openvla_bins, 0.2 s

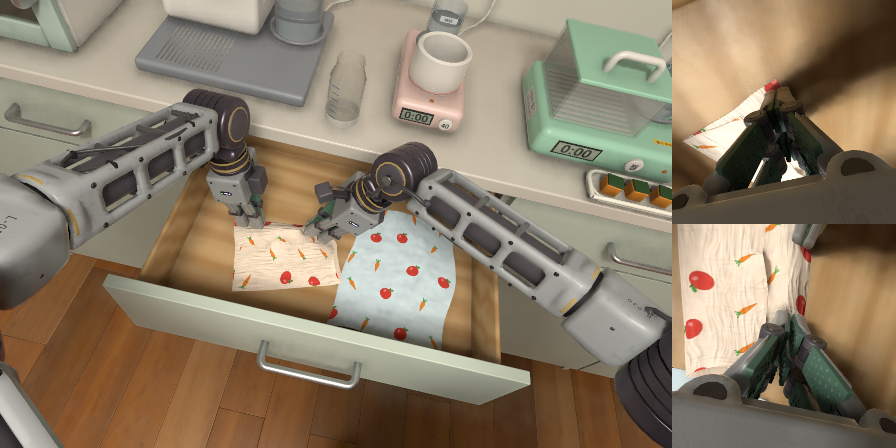R -29 11 760, -55 38 74, 18 -82 55, 3. L -160 -10 761, 4 60 80, 20 -79 58, 0. Camera 1354, 13 -54 -83

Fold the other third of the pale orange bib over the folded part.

127 130 126 127 132 127 12 128 130 126 130 128 128 8
